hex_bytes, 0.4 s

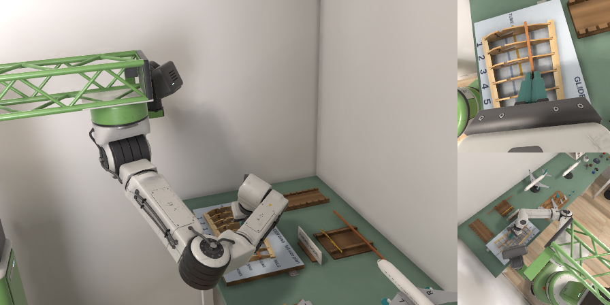R 9 799 1303, -13 81 58, 97 -1 23, 5. Base. Camera 841, -2 39 92, 100 5 0

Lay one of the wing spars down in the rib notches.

800800800800800800C9C800800800
